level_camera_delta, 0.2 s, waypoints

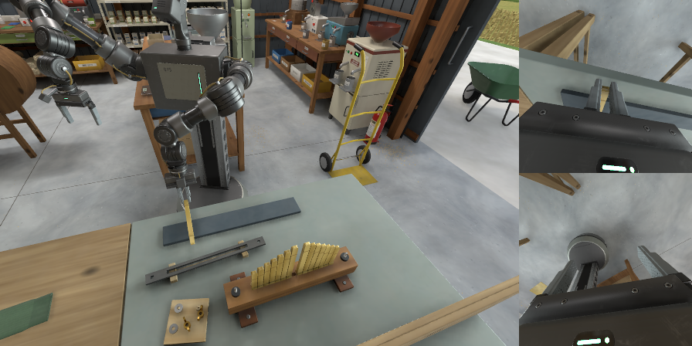R -698 499 841, 0 100 0, -100 0 9, 110. L -281 724 626, 9 95 -29, 95 1 32, 15. Base. Camera 769, 2 67 74, 100 -3 0

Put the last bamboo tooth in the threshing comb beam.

R500500500 L574439449475443517485 B500500500
